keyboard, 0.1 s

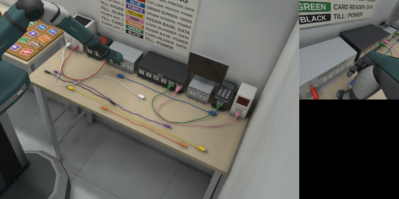R -123 1104 1265, -16 89 43, 98 19 -1, 23, tips 15 20 124, 15 74 125, 7 43 74. Base. Camera 2039, 5 74 67, 100 -6 0

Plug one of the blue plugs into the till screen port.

> d3 f3 s4 k3 q5 l3 x4 thumb 0 -2 0
